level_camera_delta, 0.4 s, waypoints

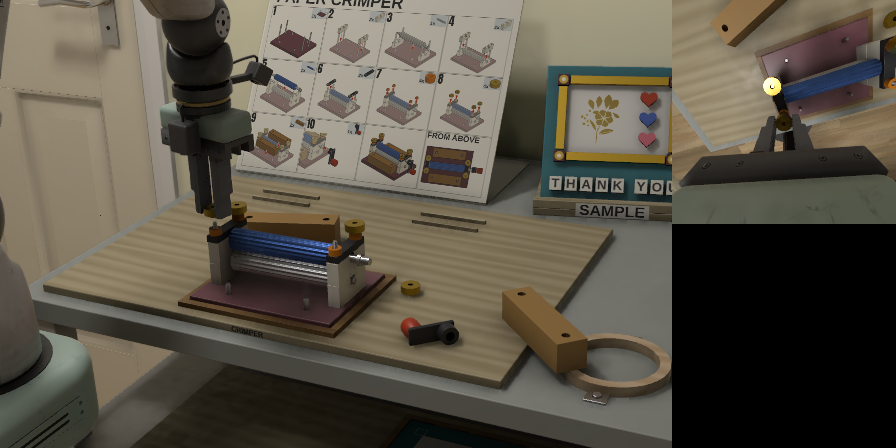R -172 485 1257, 0 100 0, 76 0 -65, 22. Camera 611, -2 38 92, 100 5 0

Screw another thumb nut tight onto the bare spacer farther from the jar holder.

R500505500500500500495
